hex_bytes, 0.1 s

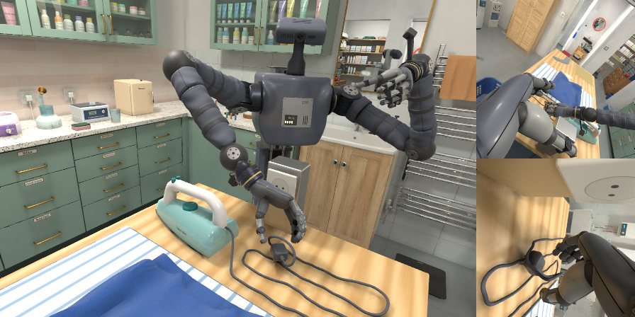R 119 394 533, 8 70 -71, 98 6 16, 61, tips 15 9 125, 21 85 125, 4 86 125, -12 86 122, -27 87 109. L 355 64 747, -93 37 -5, -6 -3 100, 96, tips 15 12 123, 21 -106 124, 4 -106 125, -13 -107 122, -28 -104 102. Camera 468, 2 36 93, 100 -6 0

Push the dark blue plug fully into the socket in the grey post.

85080283D80080080077F8018617F48007CB800800800800800800800800800800800800800800800800000800800800800800800800800800800800800800800800
